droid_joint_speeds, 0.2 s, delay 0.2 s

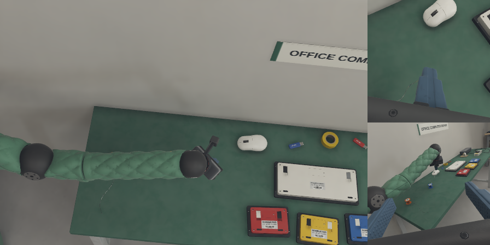R joints 15 18 -10 142 -131 63 -6, 619 -80 1084, 66 75 -7, 75 -66 2, 110. L joints 64 2 12 42 -34 -80 43, 1136 445 888, 33 45 -83, 81 -59 0, 0. Torso joints 631. Camera 1096 -174 2383, -6 44 -89, 97 23 5

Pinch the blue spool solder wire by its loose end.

[0.00, 0.00, 0.00, 0.00, 0.00, 0.00, 0.00, 0.00, -0.19, -0.24, -0.07, 0.41, -0.07, -0.30, 0.05, 1.00, 0.000]
